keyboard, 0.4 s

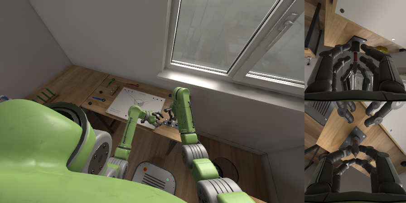R 160 700 377, -1 100 0, -37 0 93, 11, tips 19 -13 145, 18 14 145, -18 5 142, -18 -5 143. L 68 732 356, 70 71 12, -17 0 99, 24, tips 18 20 147, 18 -20 147, -18 -20 147, -18 20 147. Base. Camera 807, 0 81 59, 100 0 0

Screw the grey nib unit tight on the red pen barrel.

R> d1 s9 e29 x10 thumb 0 -22 14 index -1 29 24 middle 0 23 20 ring 0 -23 20
